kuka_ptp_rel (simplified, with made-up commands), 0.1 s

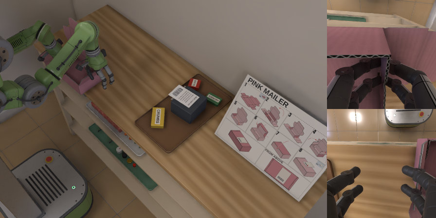R joints -7 -28 71 68 117 144 36, 437 -181 989, 1 -10 -99, -2 99 -10, 70, tips 18 -43 147, 18 43 147, -18 43 146, -18 -43 147. L joints -16 -18 20 101 135 109 71, 431 138 881, 27 9 -96, -4 100 9, 0, tips 19 6 145, 18 -6 143, -18 -5 146, -18 8 146. Torso joints 827. Base. Camera -74 -1092 2110, 42 43 -80, 71 -70 0

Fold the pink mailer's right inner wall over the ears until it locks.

R: PTP_REL {A1 -1.18, A2 0.15, A3 0.42, A4 -0.28, A5 -0.70, A6 0.88, A7 0.44}
L: GRIP(0.5)
